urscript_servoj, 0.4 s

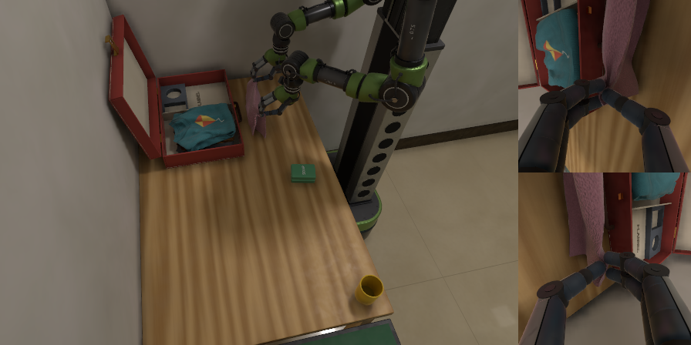R joints -6 -31 111 3 -78 6, 350 -193 110, 67 3 -74, 74 -4 67, 0, tips 0 -8 142, 12 7 144, -12 8 145. L joints -46 -16 102 1 -82 40, 362 7 110, 66 -11 -74, -74 5 -67, 0, tips 0 5 141, 12 -7 145, -12 -7 144. Torso joints 777. Base. Camera 591 953 1050, -13 -58 -80, -98 21 1
servoj([-0.1079, -0.5329, 1.9369, 0.0477, -1.3623, 0.1126]) # right
rq_move(255) # right
set_thumb([0.000, -0.008, 0.142]) # right
set_index([0.012, 0.007, 0.144]) # right
set_middle([-0.012, 0.008, 0.145]) # right
servoj([-0.8039, -0.2864, 1.7738, 0.0142, -1.4264, 0.6964]) # left
rq_move(255) # left
set_thumb([0.000, 0.005, 0.141]) # left
set_index([0.012, -0.007, 0.145]) # left
set_middle([-0.012, -0.007, 0.144]) # left
set_torso([0.777])
set_base([0.000, 0.000, 0.0000])

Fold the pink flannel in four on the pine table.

servoj([-0.1449, -0.5940, 1.8930, 0.0619, -1.3132, 0.1456]) # right
set_thumb([0.000, 0.016, 0.127]) # right
set_index([0.012, -0.012, 0.134]) # right
set_middle([-0.012, -0.010, 0.135]) # right
servoj([-0.8944, -0.3328, 1.7378, 0.0509, -1.3847, 0.7738]) # left
set_thumb([0.000, -0.016, 0.128]) # left
set_index([0.012, 0.011, 0.135]) # left
set_middle([-0.012, 0.011, 0.134]) # left
set_base([0.000, 0.000, -0.0001])
